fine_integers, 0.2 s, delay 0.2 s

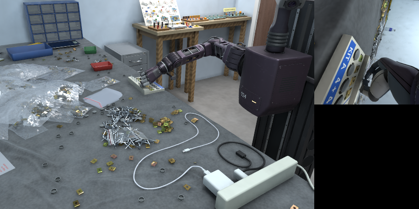R 424 -421 31, 69 -49 -53, 58 81 0, 0, tips 15 31 90, 16 46 92, 6 38 54, -9 36 48, -18 35 43. Base. Camera 726 705 512, -29 -84 -45, -95 32 1
42395,-42116,3082,6566,20542,-3664,0,1542,3108,9036,1609,4590,9162,567,3774,5380,-854,3591,4761,-1832,3500,4342,0,0,0

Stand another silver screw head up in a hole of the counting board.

42401,-42116,3089,6566,20537,-3661,326,1442,2808,9036,1509,5090,9162,567,3774,5880,-850,3440,5404,-1813,3351,4882,0,-9,-1
